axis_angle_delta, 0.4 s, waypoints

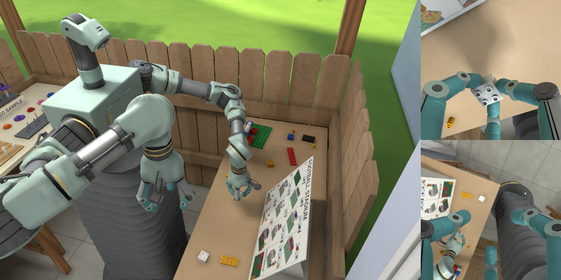R 383 -270 481, -1 0 -100, -99 17 1, 60, tips 0 -38 146, 33 19 147, -33 19 146. L 462 111 76, 1 1 -100, 10 -100 -1, 25, tips 0 16 143, 21 -8 145, -21 -8 145. Base. Camera 633 -645 1014, -27 72 -64, 95 31 -5

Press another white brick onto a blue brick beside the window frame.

right position: 0.0 0.0 0.0; gripper: 6.0; thumb: 0.0 0.1 0.0; index: 0.1 -0.1 0.0; middle: 0.0 0.0 0.0
left position: -3.3 17.8 2.1; rotation: 0.19 0.07 -0.98 5.5; gripper: 1.0; thumb: 0.0 -0.6 -0.3; index: -1.8 0.7 -0.8; middle: 1.9 0.6 -0.9
base: 0.0 0.0 0.0
